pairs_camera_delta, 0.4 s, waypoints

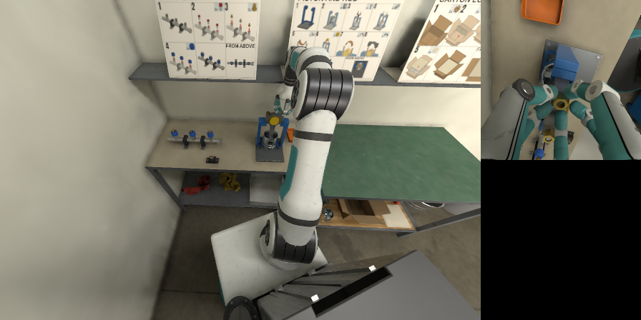R 221 -252 830, 0 61 80, -67 59 -45, 24, tips 0 -20 146, 19 -6 147, 12 16 147, -12 17 147, -19 -6 147. Base. Camera 771, 0 -61 -80

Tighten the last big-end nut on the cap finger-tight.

position x=+0 y=+0 z=+0 rotation rx=-0.1 ry=+7.3 rz=+9.6 grip=-13 thumb thumb_x=+0 thumb_y=+6 thumb_z=+1 index index_x=-7 index_y=+2 index_z=+0 middle middle_x=-4 middle_y=-6 middle_z=+0 ring ring_x=+4 ring_y=-6 ring_z=+0 little little_x=+7 little_y=+2 little_z=+0 | base forward=+0 left=+0 turn_left=+0.0
